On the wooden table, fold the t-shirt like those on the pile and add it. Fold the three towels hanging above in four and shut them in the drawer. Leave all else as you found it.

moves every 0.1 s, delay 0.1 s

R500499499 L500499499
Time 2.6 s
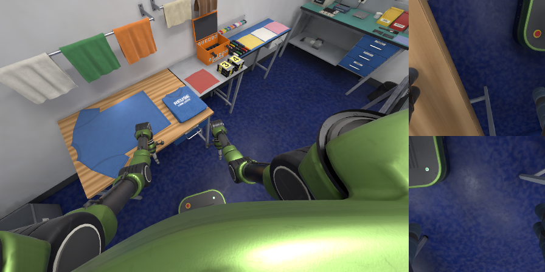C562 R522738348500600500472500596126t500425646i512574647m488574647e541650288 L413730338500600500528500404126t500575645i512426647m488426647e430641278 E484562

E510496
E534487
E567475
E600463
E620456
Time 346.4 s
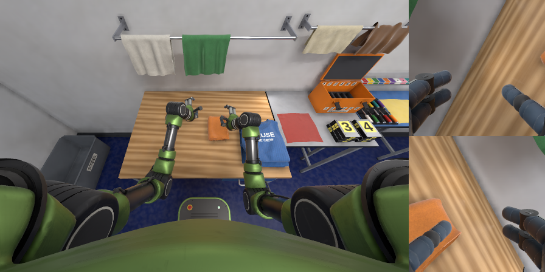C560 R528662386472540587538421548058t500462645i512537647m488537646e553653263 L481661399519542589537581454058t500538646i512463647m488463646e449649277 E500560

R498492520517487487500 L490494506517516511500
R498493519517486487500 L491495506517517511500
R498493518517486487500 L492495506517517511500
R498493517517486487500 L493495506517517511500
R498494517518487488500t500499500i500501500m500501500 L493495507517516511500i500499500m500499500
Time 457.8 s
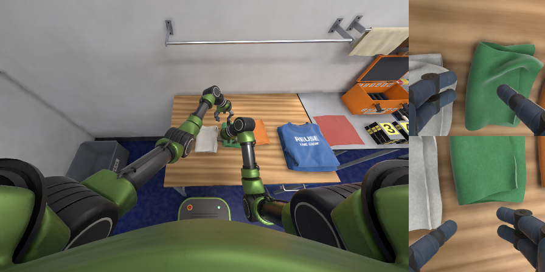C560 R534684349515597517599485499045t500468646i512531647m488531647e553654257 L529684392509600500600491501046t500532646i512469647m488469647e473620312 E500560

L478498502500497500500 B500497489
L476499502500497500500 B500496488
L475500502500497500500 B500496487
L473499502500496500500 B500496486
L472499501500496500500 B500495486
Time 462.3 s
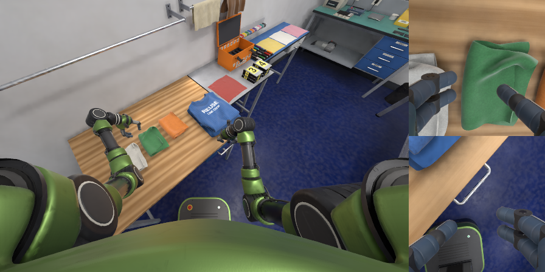C560 R534684349515597517599485499045t500468646i512531647m488531647e553654257 L385684364507600506576491565046t500532646i512469647m488469647e419644280 E500560

L462499474500494500500 B499492478
L463499475500494500500 B499493478
L465499474499494500500 B499493479
L467499474499494500500 B500493479
L468499474499494501500 B500493480
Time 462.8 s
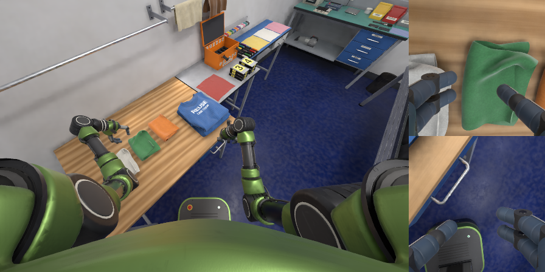C560 R534684349515597517599485499045t500468646i512531647m488531647e553654258 L370684354507600507570491570046t500532646i512469647m488469647e414644277 E500560

L470499475500494501500 B500494480
L471499475500495501500 B499494481
L472499476500495500500 B499494482
L473499476500495500500 B499495483
L475499476500495500500 B500495484
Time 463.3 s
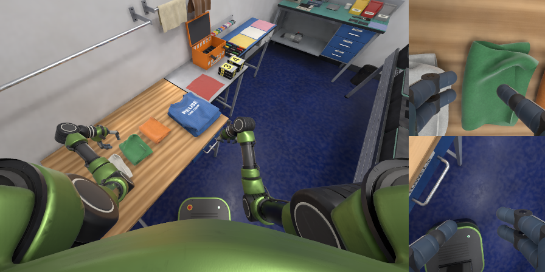C560 R534684349515597517599485499045t500468646i512531647m488531647e553654257 L359684345506600507565491576046t500532646i512469647m488469647e410644273 E500560

L476499478500496500500 B500495484
L478499479500496500500 B500495485
L479498480500496501500 B499496486
L481498480 B499496487
L482499480500497500500 B500496487
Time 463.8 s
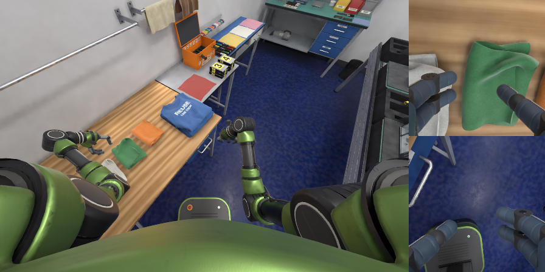C560 R534684349515597517599485499045t500468646i512531647m488531647e553654258 L349684337506600507560491579046t500532646i512469647m488469647e406643271 E500560

L484499482500497500500 B500496488
L485499484500497500500 B500496490
L487499485500497500500 B500497491
L488499485500497500500 B500497491
L489499487 B499498492
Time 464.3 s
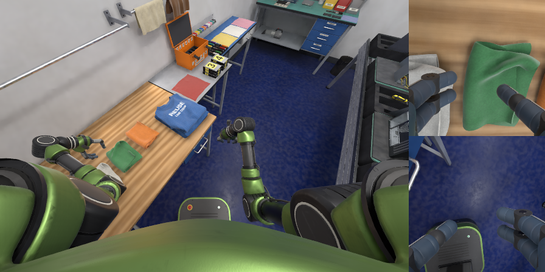C560 R534684349515597517599485499045t500468646i512531647m488531647e553654258 L342684330505600507557491582046t500532646i512469647m488469647e404642269 E500560

L490499488500498500500 B500498493
L492498490 B500498494
L493499492 B500498495
L495499493500499501500 B500499496
L496498494 B500499497
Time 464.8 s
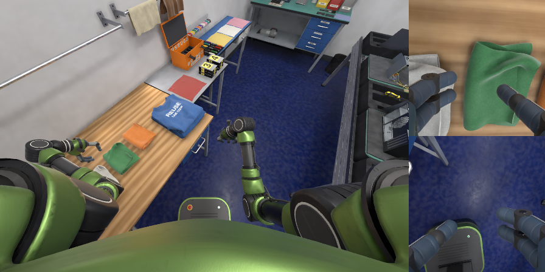C560 R534684349515597517599485499045t500468646i512531647m488531647e553654258 L339684326506600507555491583046t500532646i512469647m488469647e402642268 E500560

L497499495
L498499496500499500500 B500500499
hold
hold
hold
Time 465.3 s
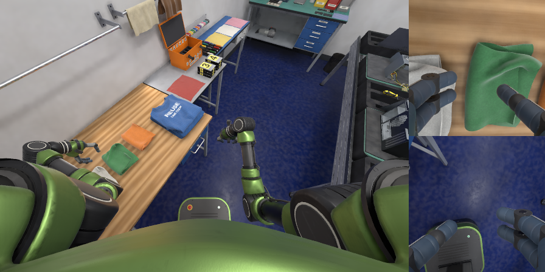C560 R534684349515597517599485499045t500468646i512531647m488531647e553654258 L337684325505600508554491584046t500532646i512469647m488469647e401642267 E500560

hold
R501500499
R500503498502497499500
R499507497504493498500
R497513496508487496500
R496517496510483495500
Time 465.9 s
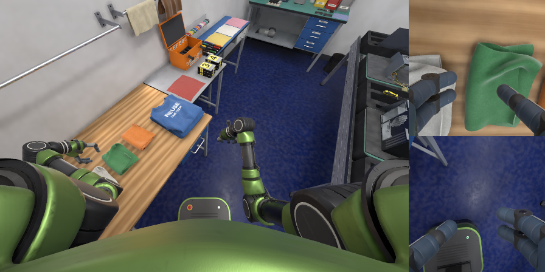C560 R534685349516597519599484501045t500468646i512531647m488531647e553654257 L337684324505600507554491584046t500532646i512469647m488469647e401642267 E500560

R494520496512480494500
R494521496513478493500t500501500i500499500
R494522495514478493500m500499500
R494522496514478493500
R494521496513478493500
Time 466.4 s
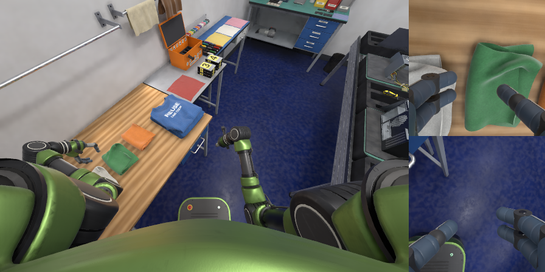C560 R532692348516591537594474523045t500469646i512530647m488531647e554655248 L337684324505600507554491584046t500532646i512469647m488469647e401642267 E500560

R494521496513478493500t500501500
R494521496513478493500i500499500m500499500
R494520496513477493500
R494520496514477493500
R494519497514478493500t500501500
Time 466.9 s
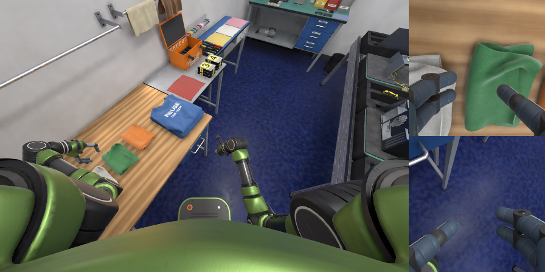C560 R529700348511582556581460543043t500470646i512530647m488530647e556654240 L337684325505600507554491584046t500532646i512469647m488469647e401642267 E500560

R494519497513478493500m500499500
R494518498513478493500
R494518498513478493500i500499500
R494517498513478494500t500501500
R494517498513478494500m500499500
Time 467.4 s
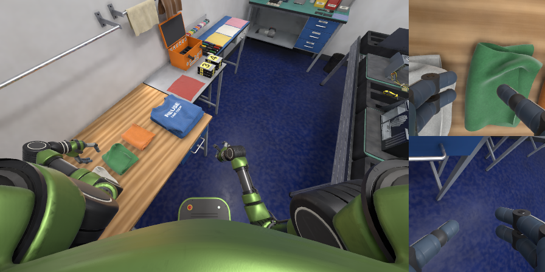C560 R526707348499570571561444556041t500471646i512529647m488529647e558654234 L337684325505600507554491584046t500532646i512469647m488469647e401642267 E500560

R494516498513478493500
R494515499514478493500
R494514500514478493500t500501500
R494514500514478493500t500501500i500499500m500499500
R494514500513478493500
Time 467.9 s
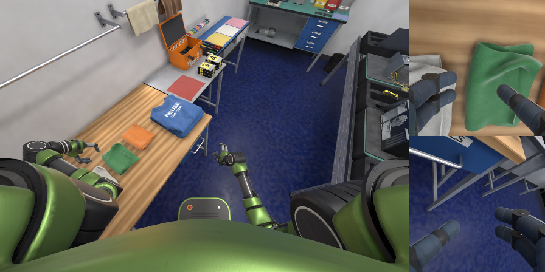C560 R523713348482557580538429560040t500471646i512528647m488528647e558653231 L337684325505600507554491584046t500532646i512469647m488469647e401642267 E500560

R494513500513477493500i500499500
R493513501513477493500t500501500
R490516502513478493500t500500499i500499500m500499500
R486519504513478493500t500501500
R481523506513478493500i500499500m500499500
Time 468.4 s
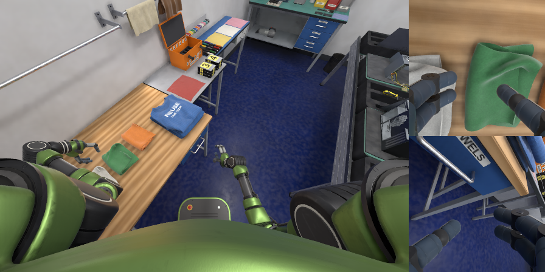C560 R520719348462546580514417554038t500473645i512527647m488527646e557653231 L337684325505600507554491584046t500532646i512469647m488469647e401642267 E500560

R476525508513478493500t500500501
R473525509513478493500t500504499i500496499m500496499
R471523511513478493500t500501500i500499500m500499500
R470520513514478493500i500499500
R470517514513478493500
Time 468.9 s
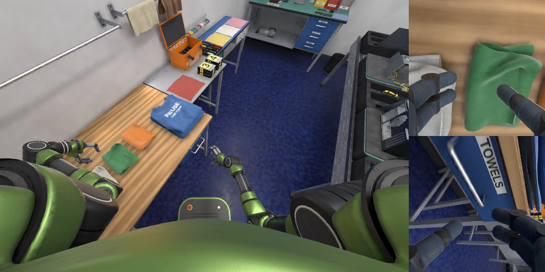C560 R510728351443536574492408539033t500475645i512525646m488525646e556654240 L337684325505600507554491584046t500532646i512469647m488469647e401642267 E500560

R473512513511481494500
R478508511509485495500
R486504506
R493501503503495498500
hold
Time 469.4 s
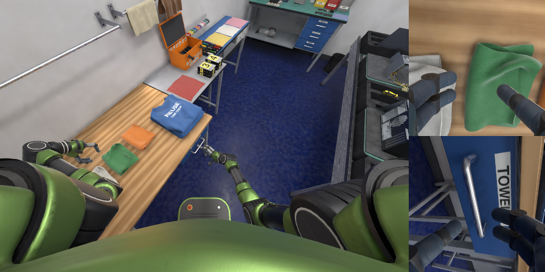C560 R500733356429531563478405522034t500474646i512525646m488525646e553654252 L337684324505600507554491584046t500532646i512469647m488469647e401642267 E500560

hold
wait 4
R502500499
hold
hold
R501499499
